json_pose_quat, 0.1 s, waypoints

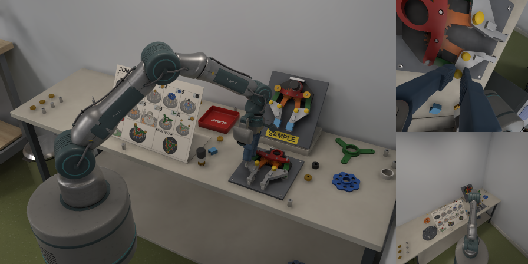R 521 -339 910, -28 -5 -96, -94 -19 28, 16. Base. Camera -472 -1033 1911, 59 56 -59, 66 -75 -5
{"arm": {"position": [0.521, -0.339, 0.910], "rotation": [0.109, 0.764, -0.629, -0.092], "gripper": 0.016}, "base": [0.000, 0.000, 0.000]}

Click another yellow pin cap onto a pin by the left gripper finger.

{"arm": {"position": [0.520, -0.338, 0.906], "rotation": [0.105, 0.765, -0.629, -0.088], "gripper": 0.011}, "base": [0.000, 0.001, 0.000]}
